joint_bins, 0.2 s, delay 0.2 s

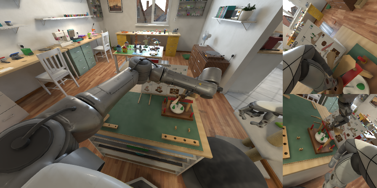R joints 75 84 -76 115 107 -45 -17, 603 -303 241, 0 0 -100, 52 85 0, 6, tips 17 35 123, 18 67 124, 7 47 80, -11 44 71. L joints 88 22 -84 83 56 -94 89, 721 -11 205, -9 25 -96, -97 -23 3, 0, tips 17 -39 135, 17 -63 136, 7 -48 70, -11 -45 63. Torso joints 721. Base. Camera 131 37 648, 66 35 -66, 47 -88 0

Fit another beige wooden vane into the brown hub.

128 128 128 128 128 128 128 15 128 128 128 128 128 128 128 128 128 128 128 128 127 125 128 123 129 126 131 0 128 128 128 128 128 128 128 128 128 128 128 128 128 128 128 128
